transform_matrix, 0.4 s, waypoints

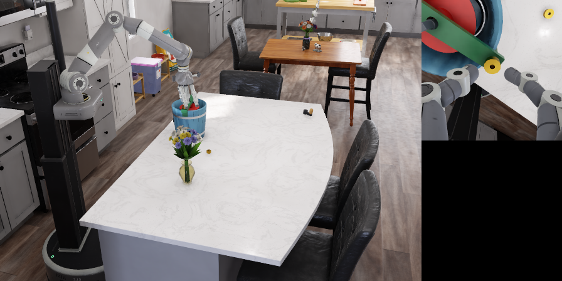R 636 120 272, 0 0 -100, 42 -91 0, 35, tips 0 -31 176, 30 124 157, 0 28 178, -30 124 157. Base. Camera 918 -2247 1234, -5 89 -46, 100 5 -1
matrix: 0.910 0.415 -0.002 0.636 0.415 -0.910 -0.003 0.120 -0.003 0.001 -1.000 0.272; gripper: 0.035; thumb: 0.000 -0.031 0.176; index: 0.030 0.124 0.157; middle: 0.000 0.028 0.178; ring: -0.030 0.124 0.157
base: 0.000 0.000 0.000

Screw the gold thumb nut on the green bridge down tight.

matrix: 0.910 0.414 -0.002 0.636 0.414 -0.910 -0.003 0.119 -0.003 0.002 -1.000 0.248; index: 0.030 0.125 0.158
base: 0.000 0.000 0.001
